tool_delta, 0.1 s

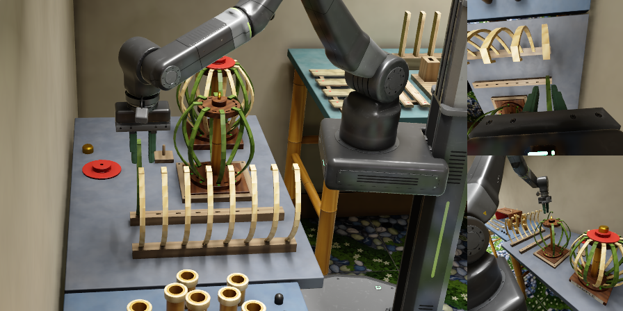R -150 775 1460, 0 100 5, -98 1 -17, 24. Base. Camera 1742, 3 46 89, 100 -5 0

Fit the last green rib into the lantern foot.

R492507520499500502500 B500500500
